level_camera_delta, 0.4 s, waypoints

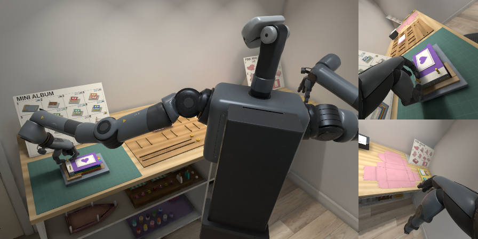R 653 509 1124, 0 100 0, 22 0 98, 96, tips 17 -13 122, 29 106 123, 6 107 125, -18 107 121. L -451 792 871, 0 100 1, -74 0 -67, 6, tips 17 -30 108, 25 -60 109, 6 -45 63, -14 -42 57. Base. Camera 847, 4 52 85, 100 -7 0

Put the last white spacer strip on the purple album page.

R500500500500500500500 L500500500500499500507t500506500i501493500m500501505r500501503 B500500500
